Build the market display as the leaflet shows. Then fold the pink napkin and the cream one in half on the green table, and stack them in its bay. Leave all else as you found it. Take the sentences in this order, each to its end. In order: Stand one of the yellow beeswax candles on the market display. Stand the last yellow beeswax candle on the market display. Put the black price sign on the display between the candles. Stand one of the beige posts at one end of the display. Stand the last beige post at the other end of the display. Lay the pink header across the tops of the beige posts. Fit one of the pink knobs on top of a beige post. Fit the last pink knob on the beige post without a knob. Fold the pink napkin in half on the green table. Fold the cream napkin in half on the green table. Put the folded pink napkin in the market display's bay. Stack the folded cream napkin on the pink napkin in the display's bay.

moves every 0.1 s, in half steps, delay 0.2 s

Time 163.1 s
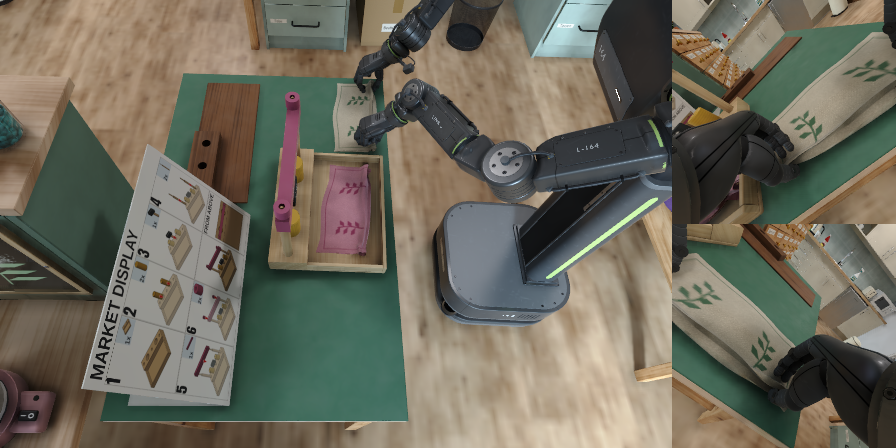C562 R532719477500600500400500501011t512525605i520549605m506549605r491534555l482533550e604631515 L531719429500600500600500499015t512477605i520450605m505450605r492466555l482467550e589658362

R494504499t500505500i500496500m500496500 L490506497t500491499i500505500m500505500e495494504
R496504500i500496501m500496501 Li500505500m500505500
Rt500508499i500496500m500496500 Lt500493499i500505500m500505500
Rt500509499i500495499m500495500 Lt500494499i500505499m500505500
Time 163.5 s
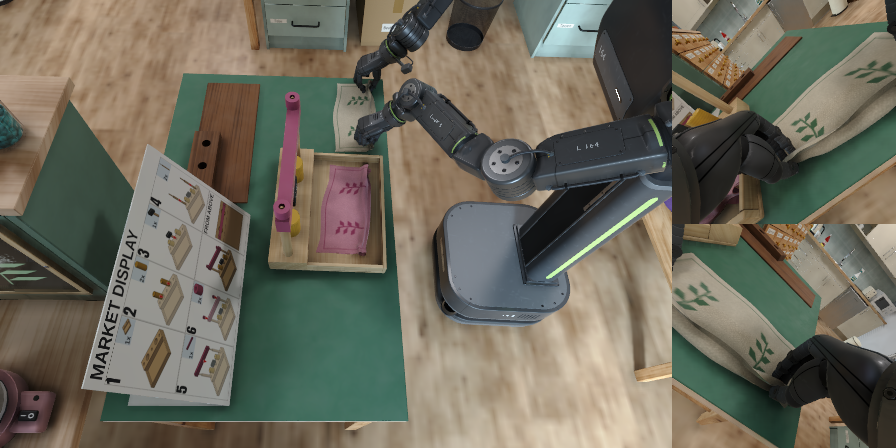C562 R531719477500600500400500501005t512526605i520544605m506544605r491534555l482533550e603631514 L530719429500600500600500499003t512471605i520456605m505456605r492466555l482467550e588657363

R500502500i500496498m500495500 L501502498t500493500i500505499m500505500
R503488499500500504500t500508499 L504488497500500504500
R505472498500500509500t501508498i500498499m499498499 L505472498500500509500t501494498i499501499m500502499
R508458498500500512500t502514495i499496498m499495497r500500499l500500499 L507458499500500512500t501487496i498505498m499506497r500500499l501500499
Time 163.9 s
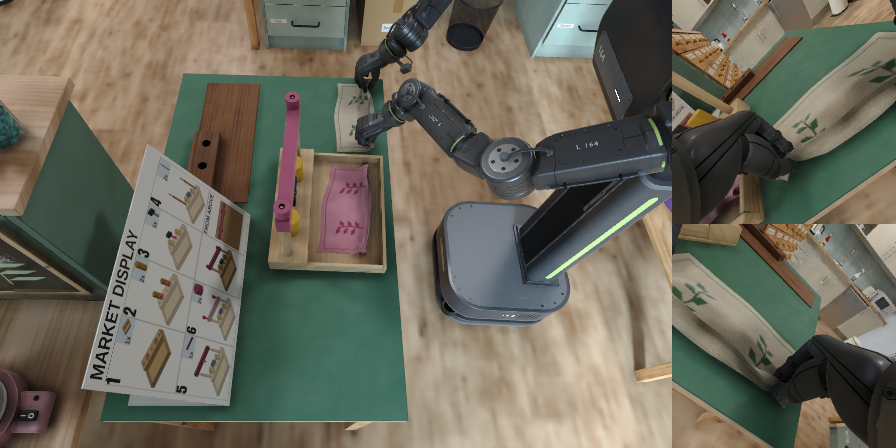C562 R530718477500600500400500501000t512529606i520538604m506541606r491534555l482533550e603631514 L530718429500600500600500499000t512470606i521460605m505459606r492466555l482467550e588657363

R511450497500500512500t502519493i498494497m499492495r500500497l501500498 L510450499500500512500t502482494i497508497m499509496r500500497l501500498
R508460498501500510500t502520493 L510460499t502481494m499509496
Rl501500498 Lt502481493m499509495l501500498
R501490498r500500498l501500498 L503490499501500503500r500500498l501500498
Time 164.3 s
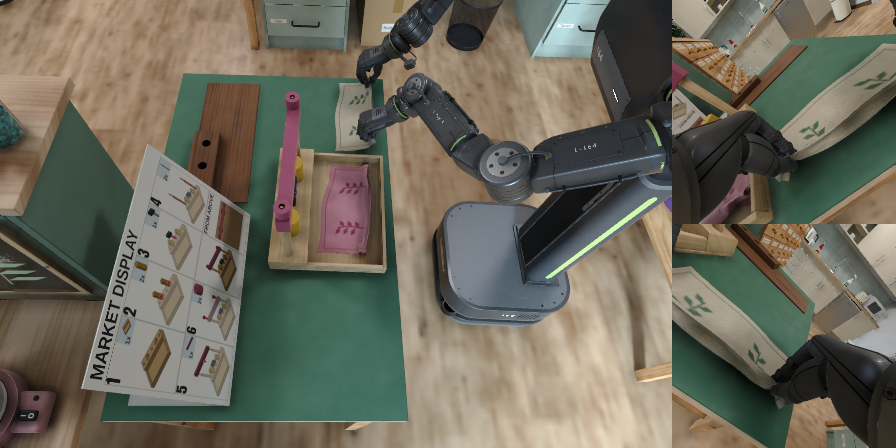C562 R531712477494600500400494501000t512530605i520537604m507540605r491534553l482533548e606629518 L531712429494600500600506499000t513469606i521460605m507460606r492466553l482467548e587656360

Rr500500498 Lr500500498
Rr500500498l500500498 Lr500500498l500500498
Rr500500498l500500498 Lr500500498l500500498
Rr500500498 Lr500500498
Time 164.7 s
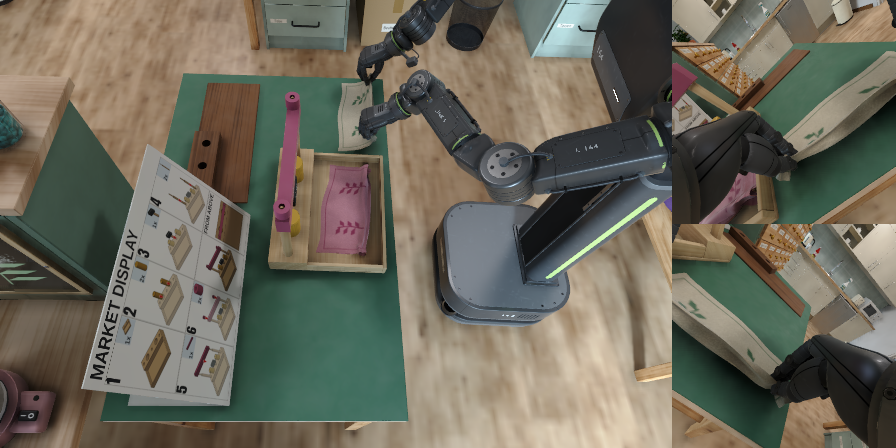C562 R531711477493600500400493501000t512531605i521538604m507541606r492534551l483533546e607629519 L531711429493600500600507499000t512469606i521461605m503461606r492466551l483467546e587656359

Rr500501498l500501498 Lr500500498l500499498
R501490498r500501498 L501490498r500499498
R501472498500500504500e502480505 L499472497500500504500
R496442498500500509500r500501499l500501499e508468514 L496442498500500509500l500499499
R494408499499500513500 L494410499499500513500r500499499
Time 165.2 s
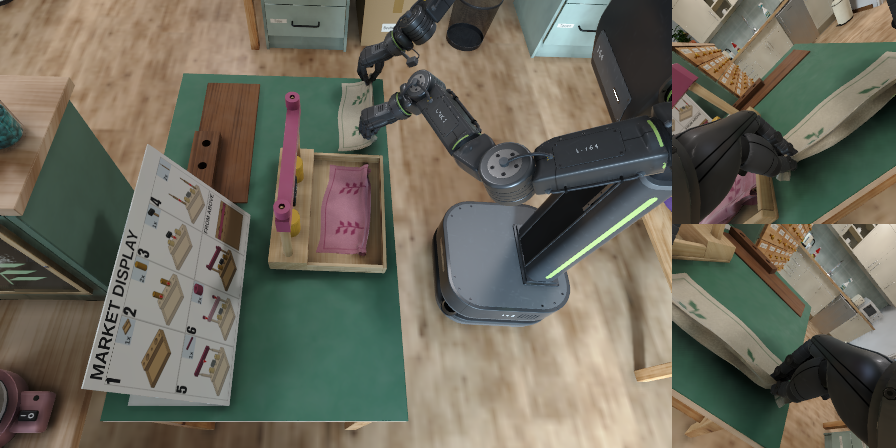C562 R531711477493600500400493501000t512531605i521538604m507541606r492534548l482534543e607628519 L531711429493600500600507499000t512469606i521461605m503461606r492466548l482466544e587655359

R491382495499500515500r500501499 L490382497500500516500e473450483
R488366489499498518500r500501499 L486364492499500518500l500499500e462422477
R484376466499500518500 L481374469499500518500r499499499e459400459
R477404430500500516500 L474404431499502518500e465396431
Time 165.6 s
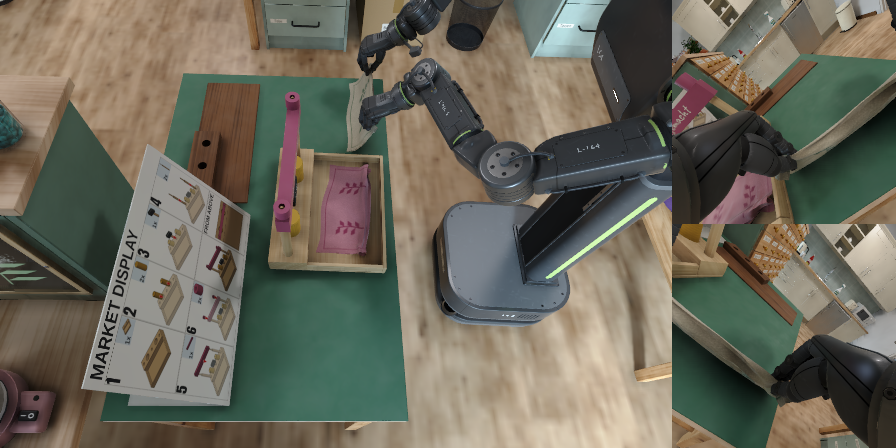C562 R530698477486599500401486501000t512531605i521538604m507541606r492535547l482535543e610622522 L529698429486599500599514499000t512469606i521461605m503461606r492465547l482465543e583649356

R470438397501500514500 L468440396499502513500e482416404
R466468370500500512500 L465470369500502512500e501448389
R466486358500502512500 L464488357e517472386
R468494355500502509500 L465498355501502507500e528484386
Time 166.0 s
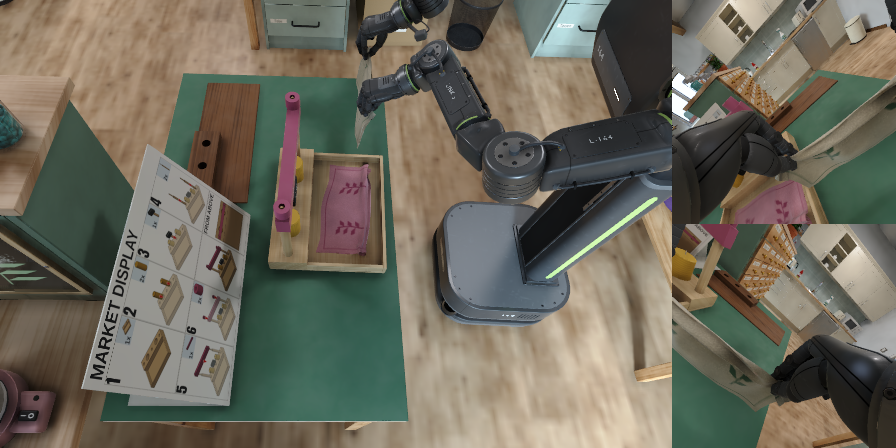C562 R526683467478598500402478501000t512531605i521538604m507541606r492536547l482535543e604619518 L525683420477597500597523498000t512469606i521461605m503461606r491464547l482465543e579636343

R470500356500502509500 L465500355500502509500
R468500355500502509500 L465500355500502509500
R468500355501502510500e434528379 L463500355500500509500
R468500355500502512500e441524374 L463500355500500509500
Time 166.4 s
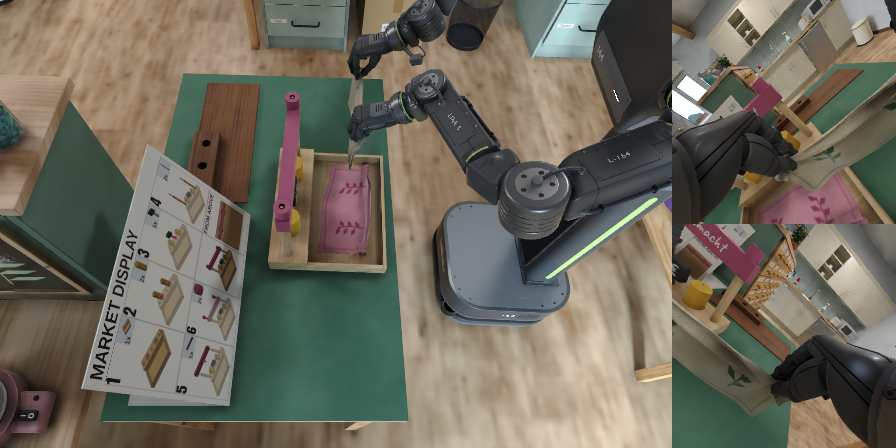C562 R520682446474596501404474502000t512531605i521538604m507541606r492536547l482535543e592622503 L518682398473596501596527497000t512469605i521461605m503461606r491464547l482465543e584633326

R467502356e450524370 L462502356500500509500
R466504358499502511500e459524366 L460504360500502509500
R462510370500500509500e470528367 L458510372500502509500
R457516387499500511500e481530376 L455518386500502509500
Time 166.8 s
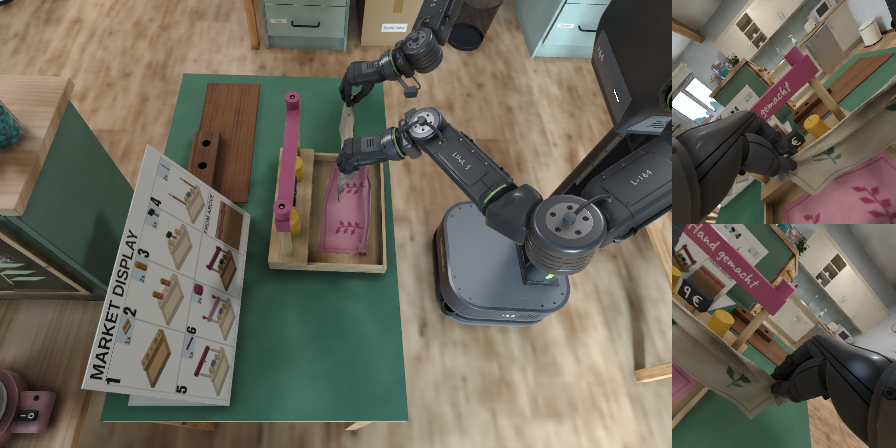C562 R514683424469595501405469503000t512531605i521538604m507541606r492536547l482535543e584625484 L512683376469595501595531497000t512469605i521461605m503461606r491464547l482465543e592632312

R453528406500500509500e492534382 L453528403500500509500
R452536421500500509500 L451536419
R466550441 L466548438499500506500
R492564464 L493564459
